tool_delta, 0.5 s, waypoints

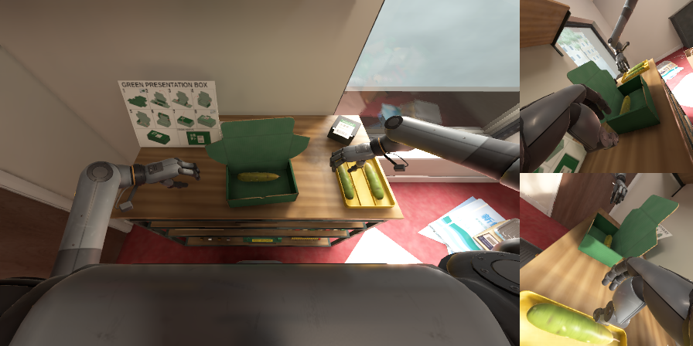R 335 588 386, -5 100 4, -99 -5 16, 47, tips 16 15 123, 26 78 125, 6 79 125, -15 79 121. L -242 524 297, 38 90 20, -81 43 -41, 37, tips 17 -20 123, 26 -73 124, 6 -73 125, -13 -41 67. Base. Head 0 58. Camera 1490, 0 85 53, 100 0 0

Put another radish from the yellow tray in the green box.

R491458505505505481501t500499500i500500500r500500500 L500500500500500500499t500500500i500501500m500501500r500500500 B500500500 E501500
